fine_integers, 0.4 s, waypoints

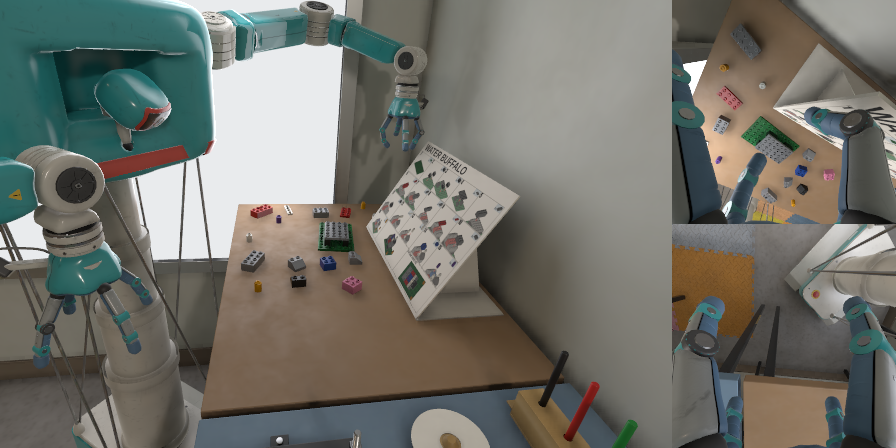R 272 -201 110, 0 1 -100, 0 100 1, 126, tips 0 -73 123, 72 0 123, 0 72 123, -72 0 123. L 409 587 249, 1 -1 -100, 89 46 0, 54, tips 0 33 123, 97 0 108, 0 -34 123, -96 0 109. Base. Camera 738 -415 478, -41 81 -42, 88 48 6
27241,-20076,11049,-7,31404,164,12610,0,-7255,12322,7238,0,12328,0,7238,12328,-7237,0,12328,40912,58696,24870,16259,26759,-23,5358,0,3344,12311,9655,0,10829,0,-3355,12278,-9593,0,10887,0,0,0

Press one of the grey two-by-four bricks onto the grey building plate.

27224,-20060,11056,-6,31404,158,12610,0,-7253,12323,7235,0,12329,0,7235,12329,-7235,0,12329,38163,65859,20261,16273,26780,10,5382,0,3348,12354,9620,0,10837,0,-3309,12289,-9611,0,10878,13,0,0
